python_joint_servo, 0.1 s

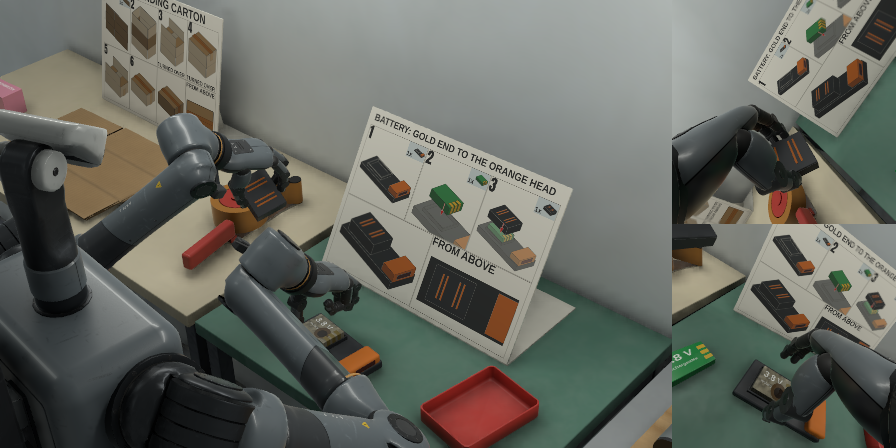R joints 48 20 -65 111 17 -95 86, 500 98 67, 1 13 -99, 100 -3 0, 78, tips 17 2 124, 28 94 126, 6 98 124, -13 40 67. L joints 13 41 -3 129 22 -87 13, 559 319 175, 23 24 -94, -97 17 -19, 52, tips 17 -13 124, 27 -82 125, 6 -82 125, -14 -43 57. Torso joints 637. Camera -312 -972 1173, 51 64 -57, 76 -65 -5
right.servo_j([0.846, 0.357, -1.128, 1.943, 0.292, -1.654, 1.507])
right.gripper.move(0.078)
right.move_thumb(0.017, 0.002, 0.124)
right.move_index(0.028, 0.094, 0.126)
right.move_middle(0.006, 0.098, 0.124)
right.move_ring(-0.013, 0.040, 0.067)
left.servo_j([0.225, 0.716, -0.053, 2.256, 0.389, -1.520, 0.235])
left.gripper.move(0.052)
left.move_thumb(0.017, -0.013, 0.124)
left.move_index(0.027, -0.082, 0.125)
left.move_middle(0.006, -0.082, 0.125)
left.move_ring(-0.014, -0.043, 0.057)
torso.move(0.637)

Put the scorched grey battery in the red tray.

right.servo_j([0.833, 0.353, -1.149, 1.913, 0.269, -1.619, 1.516])
right.gripper.move(0.060)
right.move_thumb(0.017, 0.014, 0.124)
right.move_index(0.027, 0.086, 0.125)
right.move_middle(0.006, 0.086, 0.124)
left.gripper.move(0.038)
left.move_thumb(0.021, -0.047, 0.116)
left.move_index(0.026, -0.066, 0.123)
left.move_middle(0.006, -0.064, 0.120)
left.move_ring(-0.013, -0.043, 0.057)
